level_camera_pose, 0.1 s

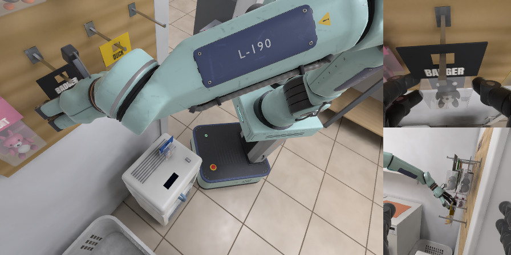R 50 129 732, -42 7 -91, -91 -8 41, 152, tips 0 -92 177, 15 90 178, -15 90 178. L -225 347 286, -65 61 46, 58 1 82, 77, tips 0 50 176, 15 -50 178, -15 -50 178. Camera 1553, 9 84 54, 99 -11 0
R513532433458507409409492541152t500500500i500500500m500500500 L444587321435561546558501582077t500500500i500500500m500500500

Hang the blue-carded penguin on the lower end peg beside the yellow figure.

L444587321435561546558501582078t500502500
